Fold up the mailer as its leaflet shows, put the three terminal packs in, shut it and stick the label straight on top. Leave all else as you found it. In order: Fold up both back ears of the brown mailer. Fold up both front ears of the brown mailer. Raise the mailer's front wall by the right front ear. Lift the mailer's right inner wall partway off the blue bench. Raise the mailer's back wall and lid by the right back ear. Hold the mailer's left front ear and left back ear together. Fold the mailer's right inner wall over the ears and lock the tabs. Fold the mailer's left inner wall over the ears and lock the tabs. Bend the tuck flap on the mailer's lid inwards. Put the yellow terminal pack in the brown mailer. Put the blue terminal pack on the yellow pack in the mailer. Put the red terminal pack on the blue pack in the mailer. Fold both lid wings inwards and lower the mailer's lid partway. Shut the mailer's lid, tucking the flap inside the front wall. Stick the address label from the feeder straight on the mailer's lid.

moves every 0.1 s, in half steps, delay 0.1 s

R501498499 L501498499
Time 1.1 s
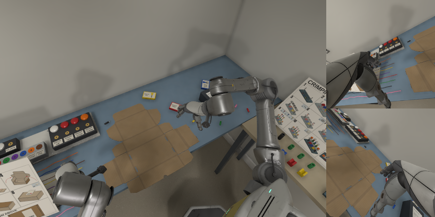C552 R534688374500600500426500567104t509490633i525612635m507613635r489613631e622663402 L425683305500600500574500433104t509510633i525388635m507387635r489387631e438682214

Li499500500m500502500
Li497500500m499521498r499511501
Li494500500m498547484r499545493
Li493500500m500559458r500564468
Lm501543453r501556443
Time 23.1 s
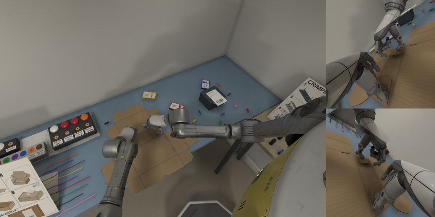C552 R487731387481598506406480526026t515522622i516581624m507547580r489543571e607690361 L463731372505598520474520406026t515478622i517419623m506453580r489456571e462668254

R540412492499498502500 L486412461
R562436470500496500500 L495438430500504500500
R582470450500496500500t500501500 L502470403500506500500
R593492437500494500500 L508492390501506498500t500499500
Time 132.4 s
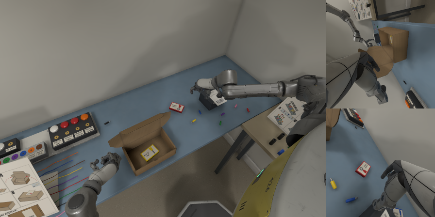C552 R557709436500599515411493545047t512507633i516595635m507547580r490544571e662646389 L439696333458539582411500454030t514481622i517418624m506453581r489457571e453653199

R546500594514490494500
R546500596514490494500
R544500595514490494500
R544502593515490492500
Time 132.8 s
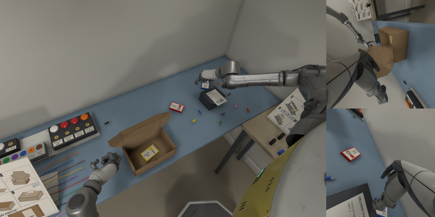C552 R566710457503597524407493537047t512507633i516595635m507547580r490544571e661636394 L439696333458539582411500454030t514481622i517418624m506453581r489457571e453653199

R543514591515490492500
R539532582515490492500
R531554561514490494500
R520568539512492493500
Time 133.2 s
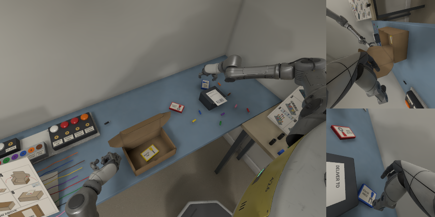C552 R576715479506593535404496528047t512507633i516595635m507547580r490544571e656631399 L439696333458539582411500454030t514481622i517418624m506453581r489457571e453652199

R510556517508494494500
R505530505505498497500
hold
R502502494
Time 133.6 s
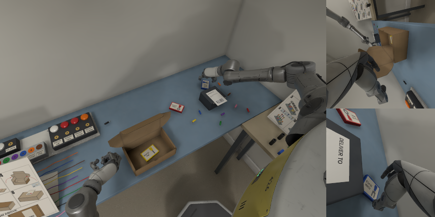C552 R578724484507591540403497524047t512507633i516595635m507547580r490544571e650637400 L439696333458539582411500454030t514481622i517418624m506453581r489457571e453652199

hold
hold
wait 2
R499496496
R498494493 L497500495
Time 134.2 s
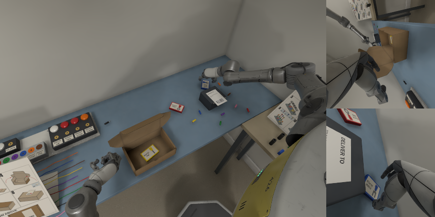C552 R578725484507591540403497525047t512507633i516595635m507547580r490544571e650638400 L439696333458539582411500454030t514481622i517418624m506453581r489457571e453652199

hold
hold
L501498498
hold
R501504498500498500500
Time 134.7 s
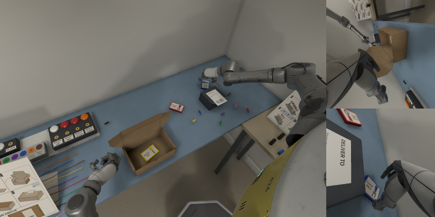C552 R578724483507591540403497525047t512507633i516595635m507547580r490544571e650638400 L439697332458539582411500454030t514481622i517418624m506453581r489457571e453653199

R501520498500496500500
R501530498500496500500
R499530498
R501526498
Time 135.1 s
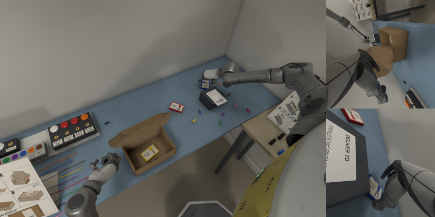C552 R578728483507591540403497523047t512507633i516595635m507547580r490544571e648638400 L439696332458539582411500454030t514481622i517418624m506453581r489457571e453653199

R501524496
R501518496
R501508498
Rt501504497i500496497
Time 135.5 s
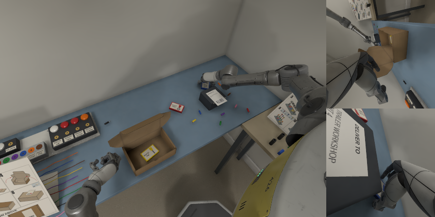C552 R578733483506591540403497522047t512507633i516594635m507547580r490544571e645641400 L439696332458539582411500454030t514481622i517418624m506453581r489457571e453652199

Rt501506495i500494495
R501504496
Rt501506495i500496495
Rt501505495i500496495
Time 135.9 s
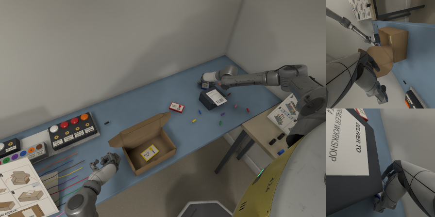C552 R578734483507591540403498523040t513512629i516589630m507547580r490544571e645641401 L439696332458539582411500454030t514481622i517418624m506453581r489457571e453653199

Rt501505495i500496495
Rt501504496i501495496
Rt500501501i501498500
Rt500503503i501495501m500500498r500500499
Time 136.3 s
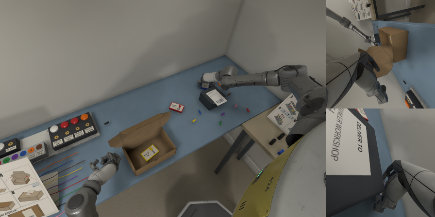C552 R578734483507591540403497523033t514516623i516585625m507547580r490544571e645642400 L439696332458539582411500454030t514481622i517418624m506453581r489457571e453653199

Rt500507503i501493501m500500496r500500497
Rt500509501i500492499
Rt501509499i501492498m500500497r500500497
R501494496t501509498i501492497m500500497r500500497
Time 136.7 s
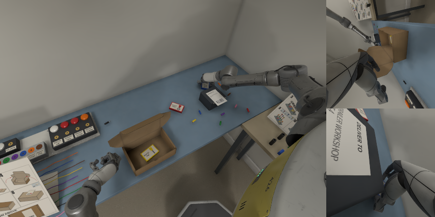C552 R578734483507591540403497523033t514516626i517583626m507547577r490544569e645642400 L439696332458539582411500454030t514481622i517418624m506453581r489457571e453653199

R501486498t500509498m500500497r500500497
R499468496500498500500t501508498m500500497r500500497
R498442493t500508499m500500497r500501497
R497418487500496500500
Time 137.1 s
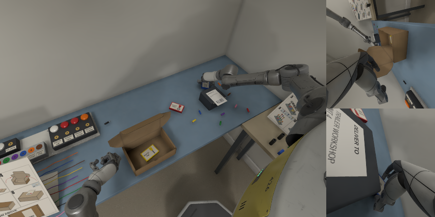C552 R578732483506591540402497522032t514517626i517583625m507547573r490544565e646640401 L439696332458539582411500454030t514481622i517418624m506453581r489457571e453653199

R491402475500490500500t500508499m500500497r500501497
R481402455500486500500
R472424430500484500500t500509498i500493499m500501497r499501498
R463452409500484500500
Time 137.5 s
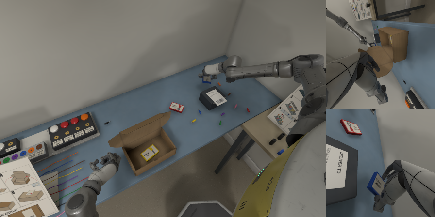C552 R575713479504591541401497516032t514517626i517583625m507547570r490545562e655627401 L439696332458539582411500454030t514481622i517418624m506453581r489457571e453653199

R458476399498484501500
R455492394498484501500
R454498391500484500500
R454498391500486500500
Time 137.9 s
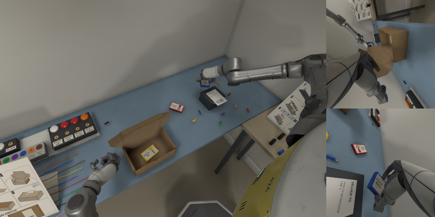C552 R567707459499591541400497505032t514517625i516583625m507548568r489546561e661626397 L439696332458539582411500454030t514481622i517418624m506453581r489457571e453653199

R455496394499486502500
R455496392498484501500
R455496394498484499500
R453496393500486500500
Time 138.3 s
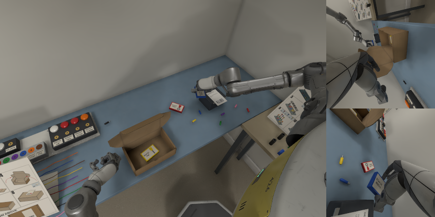C552 R557707437495591541400497494032t514517625i516583625m507548568r489546561e664633394 L439696332458539582411500454030t514481622i517418624m506453581r489457571e453653199

R454496396500486500500
R455496394500486500500
R457496394498484499500
R455496394498484501500
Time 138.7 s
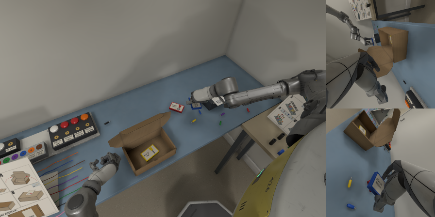C552 R548706418492591540401498486032t514517625i516583625m507548568r489546561e661642392 L439696332458539582411500454030t514481622i517418624m506453581r489457571e453653199

R454496396499486502500
R454496396500486500500
R456496396498486499500t500508499r500501499
R454496396498484499500
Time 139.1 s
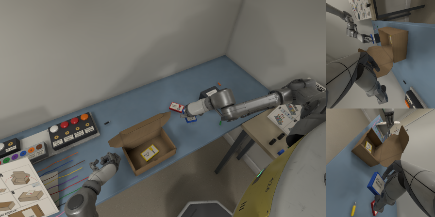C552 R538706396487591539403497475032t514517625i516583625m507548568r489546561e654653389 L439696332458539582411500454030t514481622i517418624m506453581r489457571e453653199

R449500399500484500500
R439502406500484500500t500508499
R425506419499486502500t500508499
R413510432498486501500t500508499
